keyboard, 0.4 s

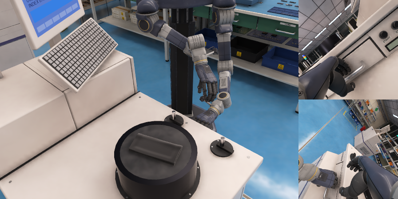R 203 701 929, -18 97 -14, 50 -3 -87, 65, tips 15 7 124, 21 87 126, 4 86 126, -12 87 122, -27 89 109. L 156 916 896, -45 78 -44, 57 62 53, 32, tips 16 -21 124, 22 -70 125, 4 -67 124, -12 -68 121, -28 -72 109. Camera 1636, -5 61 79, 100 8 0

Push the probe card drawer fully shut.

R> x1 L> d1 r4 w1 j1 thumb 0 -1 1 index -1 0 0 middle 0 -3 0
